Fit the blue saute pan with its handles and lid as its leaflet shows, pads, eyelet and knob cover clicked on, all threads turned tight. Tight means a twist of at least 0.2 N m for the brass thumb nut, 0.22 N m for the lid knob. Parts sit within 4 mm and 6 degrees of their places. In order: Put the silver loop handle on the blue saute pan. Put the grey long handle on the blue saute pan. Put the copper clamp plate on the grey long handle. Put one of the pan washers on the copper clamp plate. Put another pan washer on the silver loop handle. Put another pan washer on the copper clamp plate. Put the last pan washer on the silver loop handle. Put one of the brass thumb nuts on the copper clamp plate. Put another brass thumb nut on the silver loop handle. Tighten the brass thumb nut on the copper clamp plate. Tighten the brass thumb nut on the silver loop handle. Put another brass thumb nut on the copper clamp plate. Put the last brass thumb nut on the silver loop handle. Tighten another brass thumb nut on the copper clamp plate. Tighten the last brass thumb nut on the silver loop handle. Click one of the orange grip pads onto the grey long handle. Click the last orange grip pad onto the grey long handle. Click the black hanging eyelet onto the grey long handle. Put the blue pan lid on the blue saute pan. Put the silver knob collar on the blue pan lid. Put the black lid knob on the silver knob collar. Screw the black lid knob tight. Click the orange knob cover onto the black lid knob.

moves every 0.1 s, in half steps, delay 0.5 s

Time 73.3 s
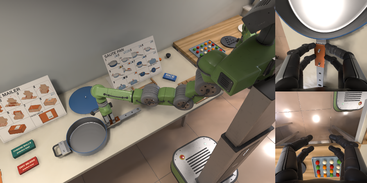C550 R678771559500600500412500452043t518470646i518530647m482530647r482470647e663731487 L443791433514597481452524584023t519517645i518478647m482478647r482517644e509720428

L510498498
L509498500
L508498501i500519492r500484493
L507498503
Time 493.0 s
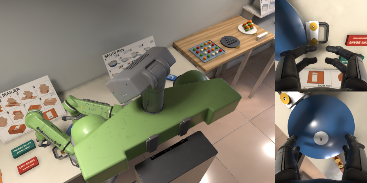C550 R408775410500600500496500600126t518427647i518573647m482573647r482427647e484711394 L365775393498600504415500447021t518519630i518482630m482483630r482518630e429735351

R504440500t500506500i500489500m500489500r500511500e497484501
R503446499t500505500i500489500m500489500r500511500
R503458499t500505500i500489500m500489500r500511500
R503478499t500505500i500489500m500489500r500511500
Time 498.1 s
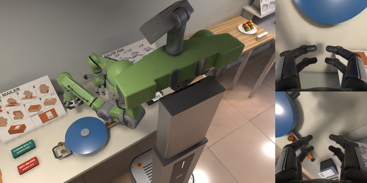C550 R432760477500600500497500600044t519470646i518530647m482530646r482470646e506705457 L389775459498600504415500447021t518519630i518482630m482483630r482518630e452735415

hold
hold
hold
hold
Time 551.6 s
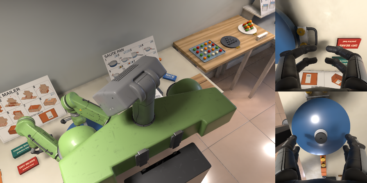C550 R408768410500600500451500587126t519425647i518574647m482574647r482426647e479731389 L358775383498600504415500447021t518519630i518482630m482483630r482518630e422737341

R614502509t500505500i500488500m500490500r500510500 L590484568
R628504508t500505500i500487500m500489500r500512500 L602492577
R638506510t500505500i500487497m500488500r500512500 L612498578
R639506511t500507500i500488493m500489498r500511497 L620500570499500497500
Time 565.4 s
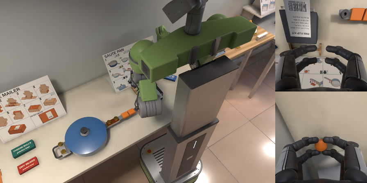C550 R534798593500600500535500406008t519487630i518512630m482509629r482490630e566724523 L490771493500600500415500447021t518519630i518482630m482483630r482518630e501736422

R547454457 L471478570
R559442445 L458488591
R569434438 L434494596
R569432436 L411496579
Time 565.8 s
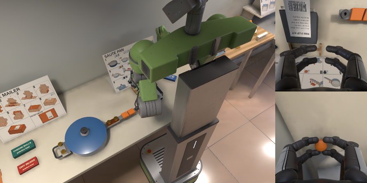C550 R535797593500600500535500406008t519487630i518512630m482509629r482490630e566724523 L490771493500600500415500447021t518519630i518482630m482483630r482518630e501736422

R567432438i500491495m500495498 L388498532
R561436441 L376498485
R548448451e521494463 L368498457
R535464465e511504479 L370498447
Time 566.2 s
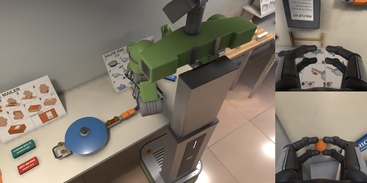C550 R545787583499600501535501406008t519487630i518512630m482509629r482490630e572725513 L483767509500600499415499447021t518519630i518482630m482483630r482518630e499732437

R519482482e505504493 L377498437
L385500428
L396500413
L404500401
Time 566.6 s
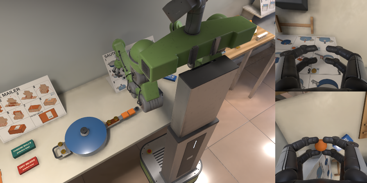C550 R558774571499600501535502406008t519487629i518512630m482510630r482490630e580723498 L459767514501600499415500447021t518519630i518482630m482483630r482518630e491731449

L411500393
L416500389499500502500
L427500392
L440504402
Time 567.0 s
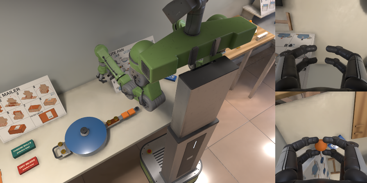C550 R561771568500600500535501406008t519487629i518512630m482510630r482490630e582724495 L434767501501600500415501447021t518519630i518482630m482483630r482518630e484729448

L460516426
L479524454
L493518477
hold
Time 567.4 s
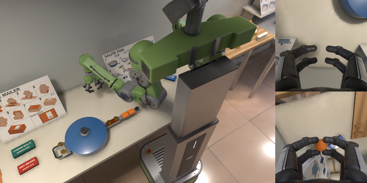C550 R561770568500600500535500406008t519487629i518512630m482510630r482490630e582723495 L415767480501600501415501447021t518519630i518482630m482483630r482518630e479728442

hold
hold
hold
hold
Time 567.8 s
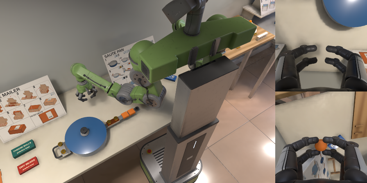C550 R561771568500600500535500406008t519487629i518512630m482510630r482490630e582723495 L407771466501600500415501447021t518519630i518482630m482483630r482518630e476729438

B497504500
B492510500
B486517500
B481524500
B475531500
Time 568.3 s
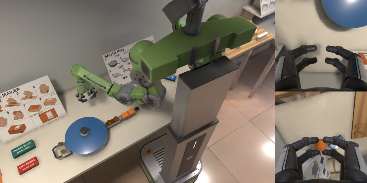C550 R561771568500600500535500406008t519487629i518512630m482510630r482490630e582723495 L407771466500600500415500447021t518519630i518482630m482483630r482518630e476730438

B470537500
B466542500
B463547499
Rt500503499i500491494m500495498 B460551499
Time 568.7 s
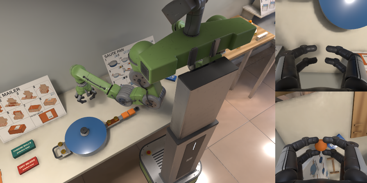C550 R560771565500600500535500406008t519487629i518512630m482510630r482490630e580723491 L406771463500600499415499447021t518519630i518482630m482483630r482518630e474730434

B457553500
B456555500
B455556500
B455556500
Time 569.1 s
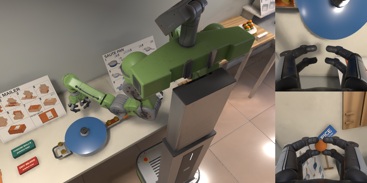C550 R552771546500600500535500406008t519487629i518512630m482510630r482490630e573723473 L398771444500600500415500447021t518519630i518482630m482483630r482518630e467730416

B455555500
B457554500
B460551500
B463547500
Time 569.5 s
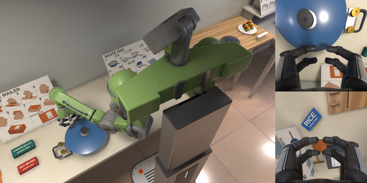C550 R540771520500600500535500406008t519487630i518512630m482509630r482490630e561723447 L387771419500600500415500447021t518519630i518482630m482483630r482518630e455730390

B466542499
B470537500
B475531500
B480525500
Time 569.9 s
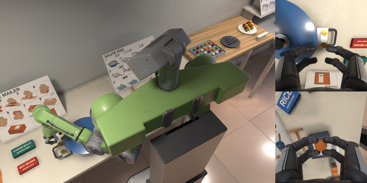C550 R528770493500600500535500406008t519487630i518512630m482509630r482490630e549723420 L375771391500600500415500447021t518519630i518482630m482483630r482518630e443730363

B486518500
B492511500
hold
R503502503
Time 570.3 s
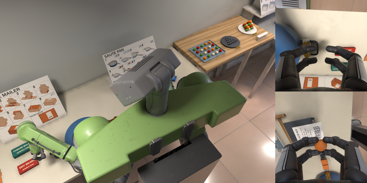C550 R519770471500600500535500406008t519487630i518512630m482509630r482490630e540723399 L365771370500600500415500447021t518519630i518482630m482483630r482518630e434730342

hold
hold
hold
hold
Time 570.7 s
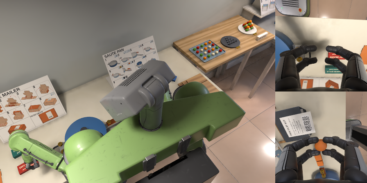C550 R515770461500600500535500406008t519487630i518512630m482509630r482490630e535723389 L361771360500600500415500447021t518519630i518482630m482483630r482518630e430730332

hold
hold
hold
hold
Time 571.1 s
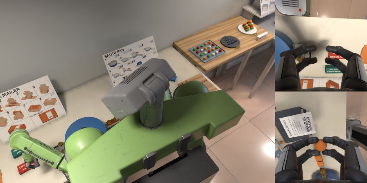C550 R515771462500600500535500406008t519487630i518512630m482509630r482490630e535723389 L361771361500600500415500447021t518519630i518482630m482483630r482518630e429730332

R481500489500504500500
R456498476500510500500e489518495 Le500498500
R428498464500516500500
R407498457500520500500
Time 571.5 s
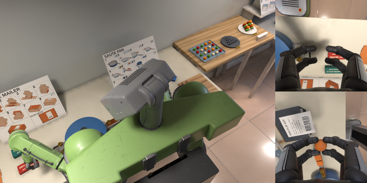C550 R515770462500600500535500406008t519487630i518512630m482509630r482490630e535723389 L361771360500600500415500447021t518519630i518482630m482483630r482518630e429730332

R396498454500522500500
R393500451499522502500e470502498
R391498450499522502500
R391498450499524502500
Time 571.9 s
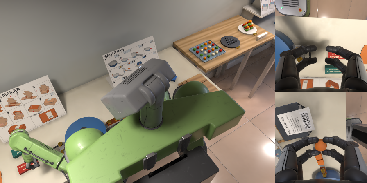C550 R510771460500600500532500405008t519487630i518512630m482509630r482490630e534725388 L361771360500600500415500447021t518519630i518482630m482483630r482518630e429730332

R393498451499524502500
R391498450499524502500
R391498450501524503500
R393498451501524503500
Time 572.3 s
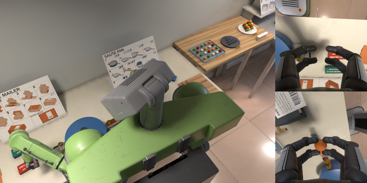C550 R489770451501600500517500401008t519487630i518512630m482509630r482490630e529727387 L361771360500600500415500447021t518519630i518482630m482483630r482518630e430729332

R393498451498522504500
R393498451498522504500
R393498451501524503500
R391498450501524503500
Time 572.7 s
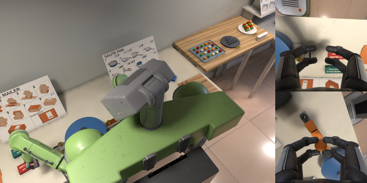C550 R466770441501600500500500400008t519487630i518512630m482509630r482490630e519728389 L361771360500600500415500447021t518519630i518482630m482483630r482518630e430729332

R391496450500522504500
R393496451500522504500
R398496453499522502500
R406496456499522502500
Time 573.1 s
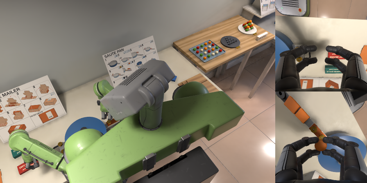C550 R443771430501600500483500401008t519487630i518512630m482509630r482490630e505728391 L361771360500600500415500447021t518519630i518482630m482483630r482518630e430729332

R425496467500518504500
R449498478500512504500
R474500489
hold
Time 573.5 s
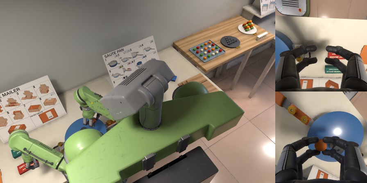C550 R419771420501600500467501406008t519487630i518512630m482509630r482490630e489724390 L361771360500600500415500447021t518519630i518482630m482483630r482518630e430729332

R503502499
hold
hold
hold
